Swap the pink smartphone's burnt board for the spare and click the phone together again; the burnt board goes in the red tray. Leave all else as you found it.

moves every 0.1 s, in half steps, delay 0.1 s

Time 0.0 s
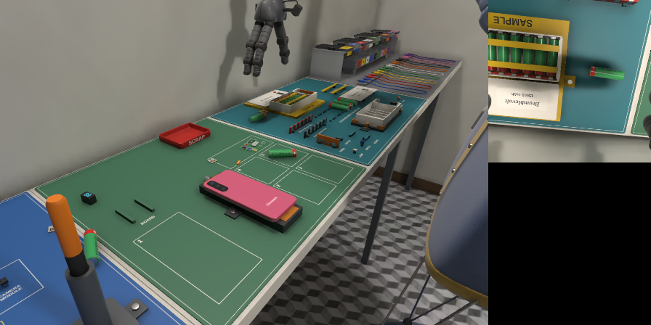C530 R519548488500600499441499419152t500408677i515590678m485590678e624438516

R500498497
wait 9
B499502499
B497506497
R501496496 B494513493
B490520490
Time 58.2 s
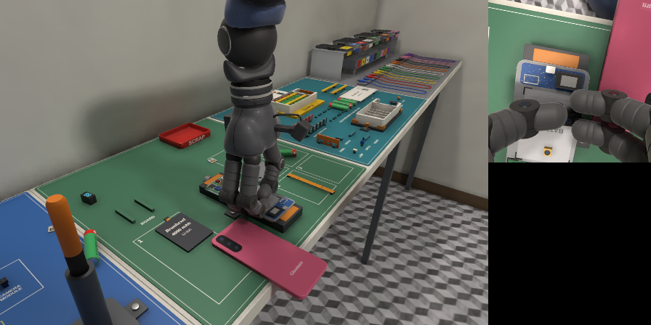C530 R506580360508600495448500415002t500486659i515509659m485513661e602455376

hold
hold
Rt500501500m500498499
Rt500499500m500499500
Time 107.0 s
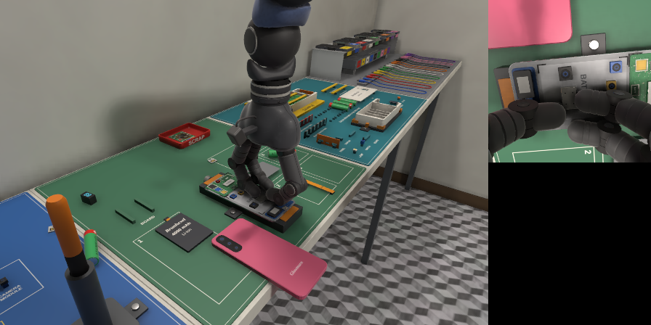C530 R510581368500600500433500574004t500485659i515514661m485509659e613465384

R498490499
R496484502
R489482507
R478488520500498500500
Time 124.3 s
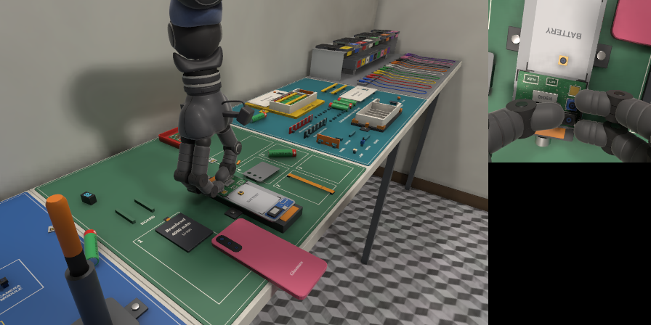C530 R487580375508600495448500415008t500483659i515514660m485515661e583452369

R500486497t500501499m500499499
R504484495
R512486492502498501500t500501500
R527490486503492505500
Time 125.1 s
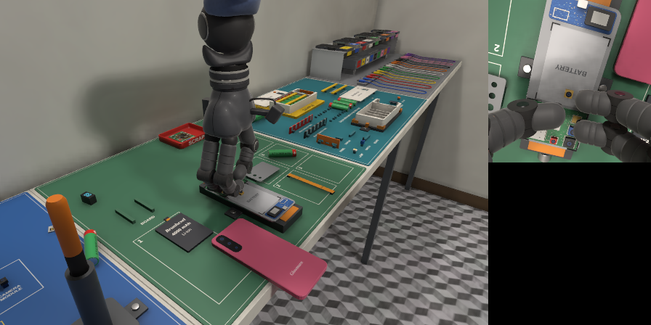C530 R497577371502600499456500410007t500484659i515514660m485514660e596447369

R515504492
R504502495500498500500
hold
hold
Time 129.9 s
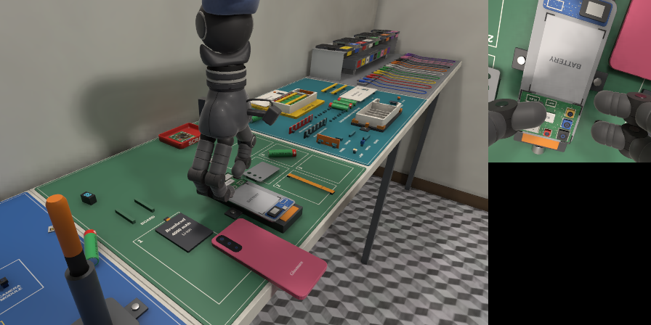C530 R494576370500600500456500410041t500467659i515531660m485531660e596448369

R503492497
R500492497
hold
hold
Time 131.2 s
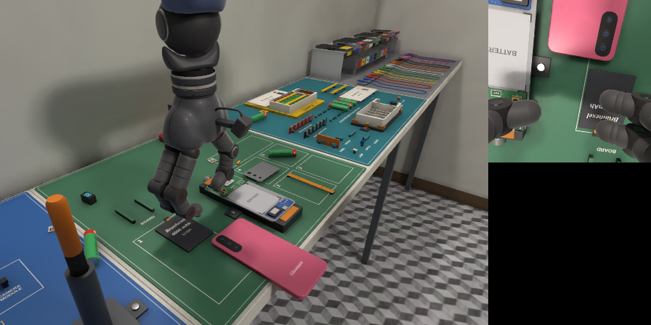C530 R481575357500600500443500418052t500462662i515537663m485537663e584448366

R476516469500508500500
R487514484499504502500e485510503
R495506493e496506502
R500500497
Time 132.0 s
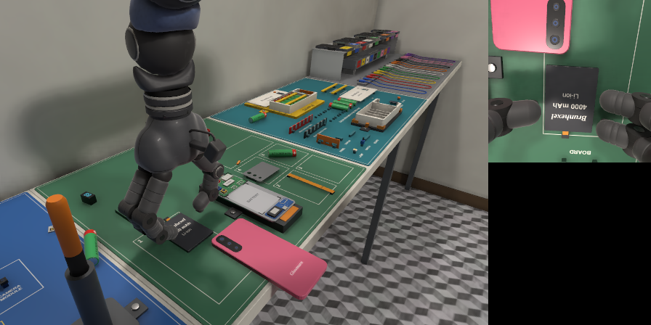C530 R476579350500600500437500422052t500462662i515537663m485537663e577451365

R498518499
R498524499
R500522497
R500514497
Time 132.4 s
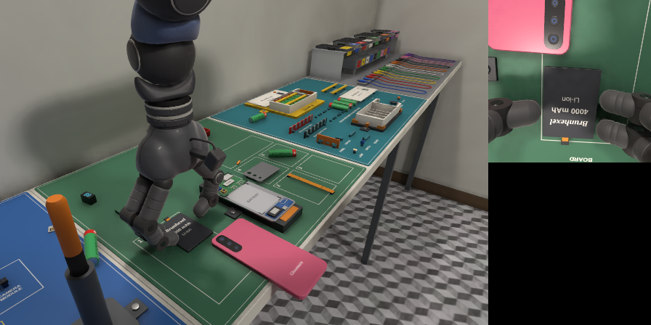C530 R476583350500600500437500422052t500462662i515537663m485537663e576453367

hold
R500502497
hold
Rt500500499
Rt500505497i500496497m500496497
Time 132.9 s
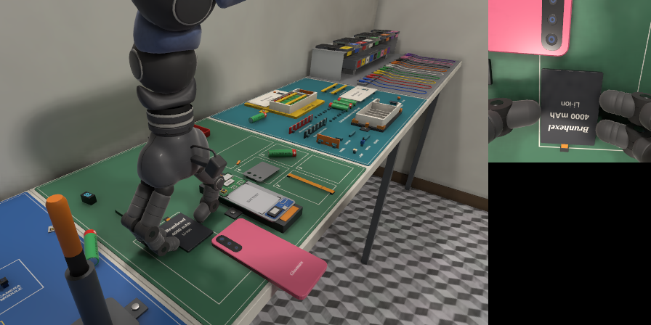C530 R476585350500600500437499422051t500462662i515536663m485536663e576455368

Rt500506497i500495497m500495497
Rt500504498
Rt500500501i500500501m500500501
Rt500501501i500499501m500499501
Rt500502500
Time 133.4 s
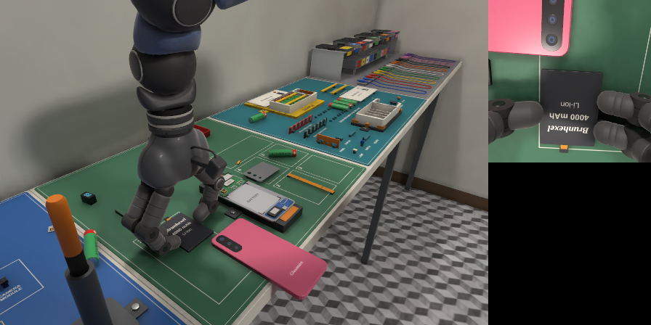C530 R476585350500600500437500422046t500465659i515534660m485534660e575455368

Ri500499499m500499499
Rt500503498
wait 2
R498492499
R498484499
R500472497
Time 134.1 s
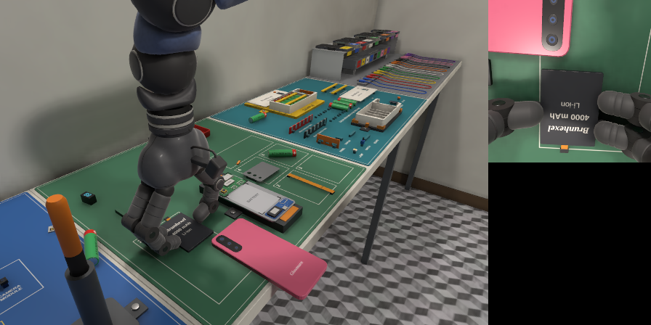C530 R476585350500600500437500422047t500465660i515534660m485534660e576455368

R503462497t500503498i500497499m500497499
R513462506t500504498e518478491
R527470515i500496499m500496499
R549480529t500505498
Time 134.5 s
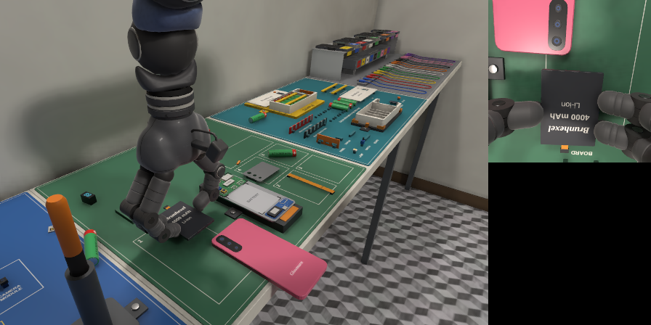C530 R477578351500600500437500422047t500465659i515534660m485534660e579451366

R566490540m500495499
R579496549t500506497i500495498e576496522
R582498548e577494518
R573496544t500507497i500494498m500494498
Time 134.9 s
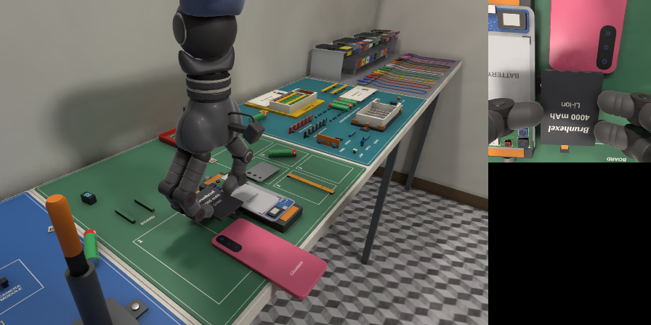C530 R490576359499600500437499422047t500465659i515534660m485534661e593449369

R557498535501500498500
R537502521
R519504511
hold
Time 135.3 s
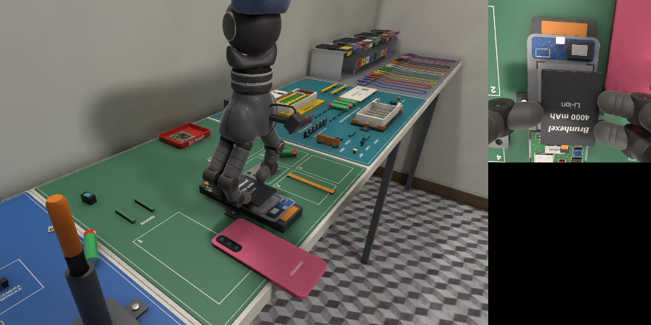C530 R503576367500600500438500422047t500465659i515534660m485534661e605449372

R501498498
hold
hold
R500504497t500509496i500492497m500492497
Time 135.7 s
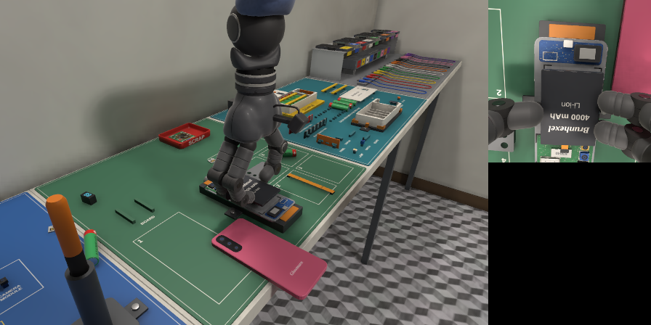C530 R504577368500600500437500422047t500465659i515534660m485534661e606449372

R500508497500502500500t500512495i500490496m500490496
R500512497
R498510496t500513495m500489496
R498508496i500489496
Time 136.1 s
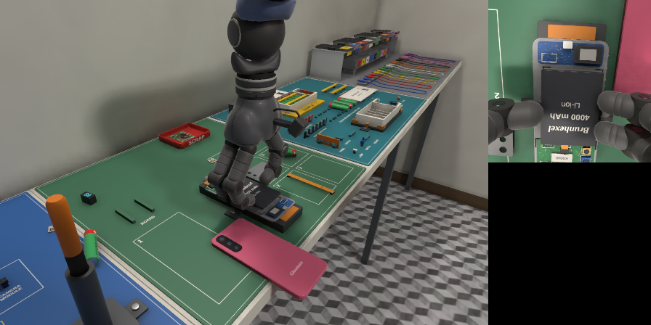C530 R504579367500600500437500423047t500465659i515534660m485534660e606450373

R500506497t500514494
R500504497
Rt500515493i500488496m500488496
R500504497
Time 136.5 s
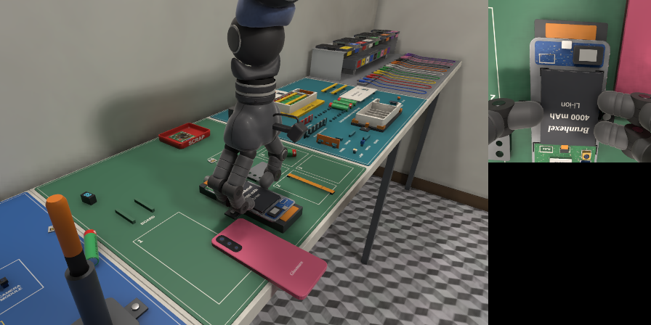C530 R504580367500600500437500423047t500465659i515534660m485534660e605451374

hold
Rt500516493i500487496m500487496
hold
Rt500517492i500486495m500486495
hold
R500506497t500518492i500485495m500485495
R500510497e494502500
R500514497
R500516497
R501518498
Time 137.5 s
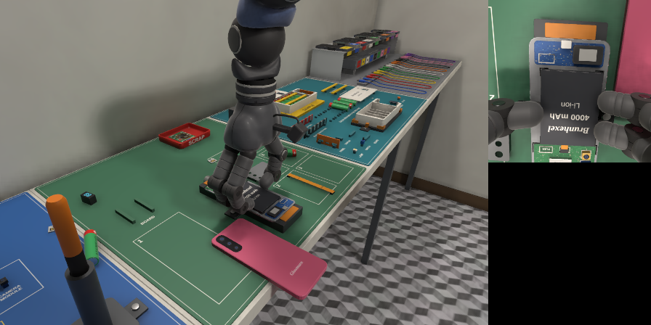C530 R504580367499600500437500423047t500465659i515534660m485534660e605451374

R501520498
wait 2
R501512498
R501506498
R501502498
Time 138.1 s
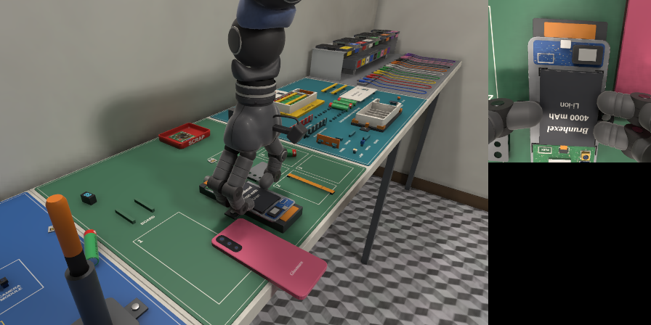C530 R504581367499600500437499423047t500464659i515533659m485533659e605451374

R501498498
R501496498
hold
R500496497i500485494m500484494
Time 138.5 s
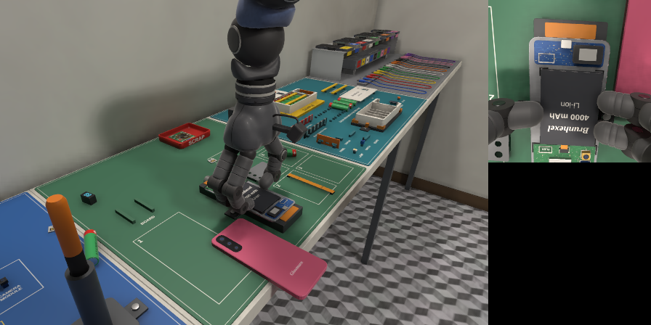C530 R504580367500600500437500423046t500465660i515534660m485534660e605451374

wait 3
R501498498t500514494i500488496m500488496
Rt500505498i500496499m500496499
Rt500499501i500501500m500501500
Rt500498503i500502502m500502502
Rt500497504i500502503m500502503
Rt500499502
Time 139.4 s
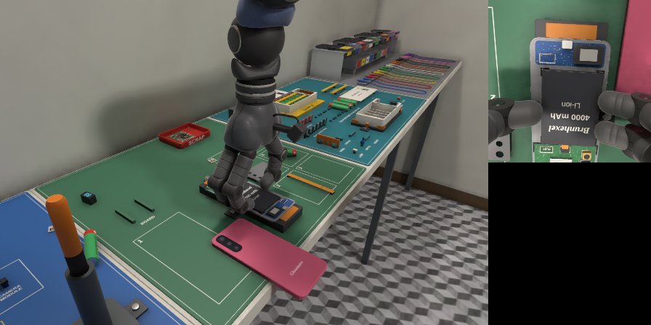C530 R504580367500600500437500423049t500464662i515535661m485535661e605451374

Ri500501501m500501501
Rt500499500
hold
Rt500499499
Rm500500501
Rt500499500
Rt500500501
hold
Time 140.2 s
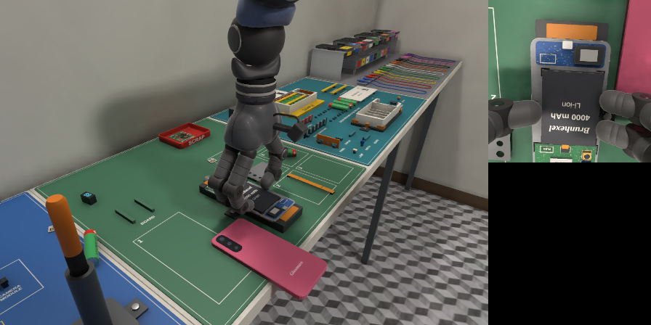C530 R504580367500600500437500422051t500463662i515536663m485536663e605451374

R498496496t500500501m500501501
R498492496
R500484497i500501501m500501501
R504480501t500503497i500496497m500496496
R513484506t500512496i500488497m500488496
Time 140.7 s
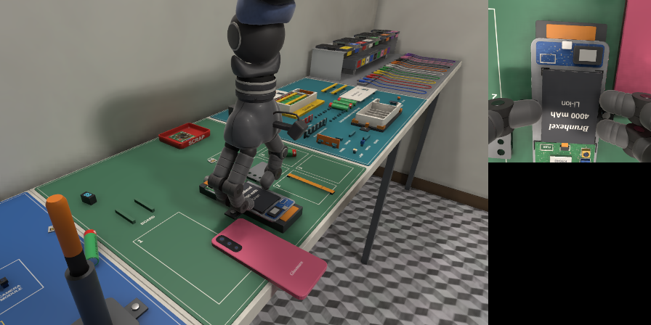C530 R504579367500600500437500423051t500463663i515537663m485537664e606450373

R525492513i500488498m500488497
R540496524500502500500t500507498i500489499m500489499e541500504
R554498532t500505500i500489500m500489500e551500504
R566496540t500505500i500495500m500495500e563504506
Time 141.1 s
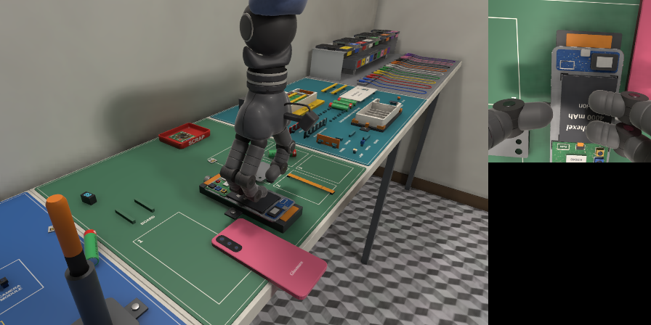C530 R510577371500600500436500423028t500474658i515525660m485525660e612449373

R570496544t500506500i500495500m500495500e570506507
R569498542501502498500t500502500m500497500e566508506
R561498539t500502500e559508505
R549502531501502498500t500500499e546510505
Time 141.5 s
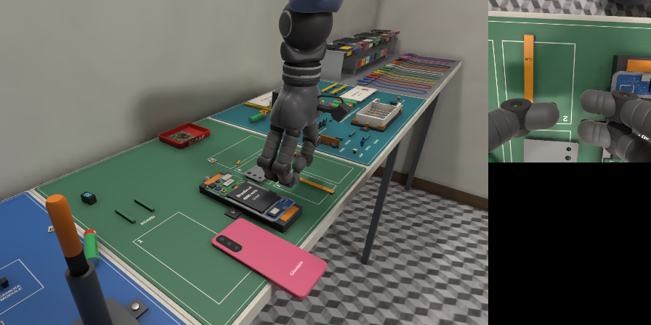C530 R524577380499600500436500423016t500479659i515518660m485518660e627449374

R536506523t500506496i500494497m500494497e533510504
R522510511t500502499i500498499m500498499e516510506
R510508503t500506498i500495498m500495498e506508505
Rt500499502i500503501m500503501e502506504
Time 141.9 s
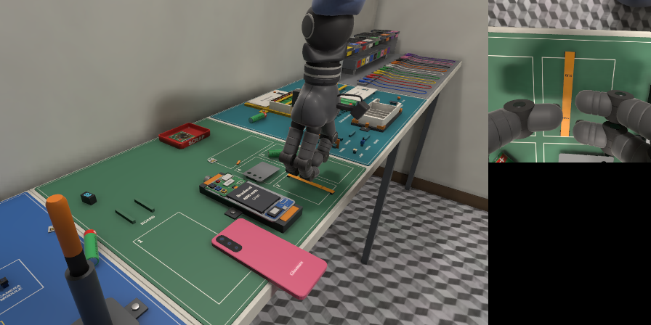C530 R533579385500600500435500424008t500483656i515514658m485514658e634451374

Ri500503502m500503502
hold
R500498497
Rm500501500
